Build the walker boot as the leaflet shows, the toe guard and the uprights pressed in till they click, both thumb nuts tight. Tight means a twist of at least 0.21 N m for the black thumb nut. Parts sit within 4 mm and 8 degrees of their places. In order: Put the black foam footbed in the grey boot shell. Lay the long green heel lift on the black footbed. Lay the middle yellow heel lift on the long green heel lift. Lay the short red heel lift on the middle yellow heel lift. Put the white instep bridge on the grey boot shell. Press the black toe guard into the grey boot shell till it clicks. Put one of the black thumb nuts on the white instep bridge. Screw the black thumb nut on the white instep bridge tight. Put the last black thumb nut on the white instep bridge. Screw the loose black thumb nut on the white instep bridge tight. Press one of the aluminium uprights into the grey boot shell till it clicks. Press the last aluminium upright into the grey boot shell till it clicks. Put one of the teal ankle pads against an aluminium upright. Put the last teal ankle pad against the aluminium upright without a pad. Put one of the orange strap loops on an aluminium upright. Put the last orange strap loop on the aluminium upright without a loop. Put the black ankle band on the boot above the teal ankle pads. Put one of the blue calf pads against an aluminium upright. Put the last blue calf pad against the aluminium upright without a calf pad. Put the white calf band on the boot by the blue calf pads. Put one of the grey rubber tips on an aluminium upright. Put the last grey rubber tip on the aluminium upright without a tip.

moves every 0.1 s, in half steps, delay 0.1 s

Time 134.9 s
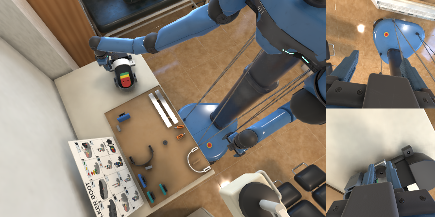C570 R411761415500600500505500600025e488687402 L589758286500600500451500587094e659696325

hold
hold
hold
R500498498500502500514
R500498498500502500509
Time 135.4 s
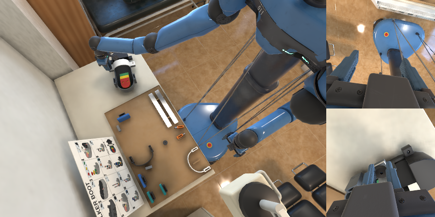C570 R411761415500600500511500599025e488687402 L589758285500600500451500587094e659696325

hold
hold
R502500500
hold
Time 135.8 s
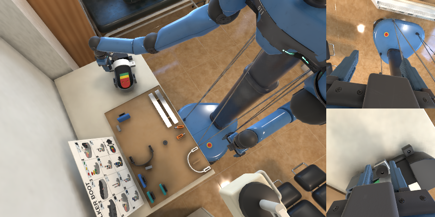C570 R411761415500600500512500599039e488687401 L589758285500600500451500587094e659696325

hold
hold
R500496500
R500490500
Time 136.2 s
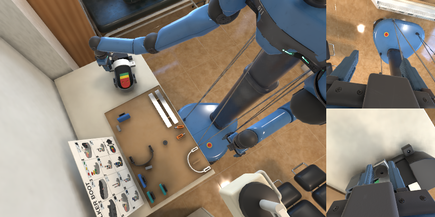C570 R411761415500600500512500599034e488687401 L589758285500600500451500587094e659696325

R502480498
R504466496
R507462487
R517468470500496500500
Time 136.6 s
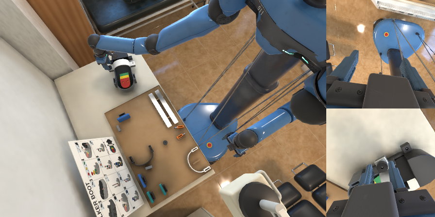C570 R411755414500600500512500599034e490689401 L589758285500600500451500587094e659696325

R529482451500494500510
R543502433500492500500
R556518422500490500500
R567528414500488498500
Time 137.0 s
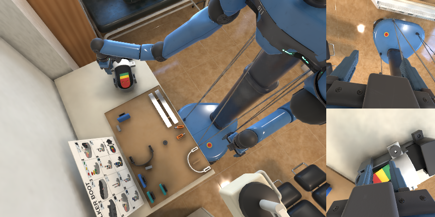C570 R419753402499600500507500600044e497696396 L589758285500600500451500587094e659696325

R575528416500488498500
R582524421498488500500
R587520428498488500500
R594516434500488498500
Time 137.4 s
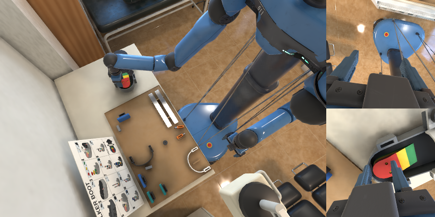C570 R436759384499600500498500600044e513707389 L589758285500600500451500587094e659696325

R596510439500488498500
R599508445500488500500
R596510456498488500500
R585512467498490498500
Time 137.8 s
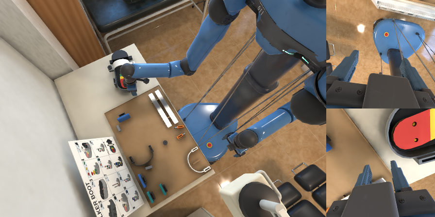C570 R457761371499600500488500599044e533715386 L589758285500600500451500587094e659696325

R562516477500494498500
R533520486500496498500
R513518495
hold
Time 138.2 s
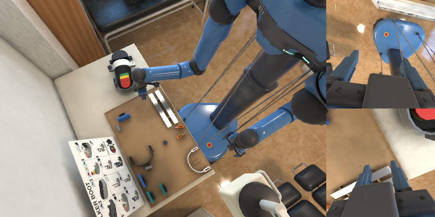C570 R469765367500600500484500599044e545717387 L589758285500600500451500587094e659696325

R500502500
hold
hold
B500502503
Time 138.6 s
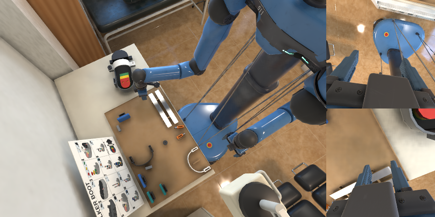C570 R469765367500600500484500599044e546717387 L589758285500600500451500587094e659696325

B498510513
B496520527
B495530541
B493538552
